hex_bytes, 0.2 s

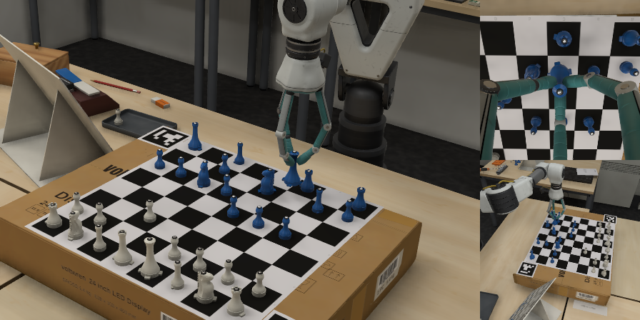R 126 625 1215, 0 100 1, 42 1 -91, 8, tips 0 -11 199, 9 5 199, -8 5 198. Base. Camera 815, 2 46 89, 100 -4 0

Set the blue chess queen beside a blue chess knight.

7FB8178EB800800800FFF800800800800800800800800800800800800
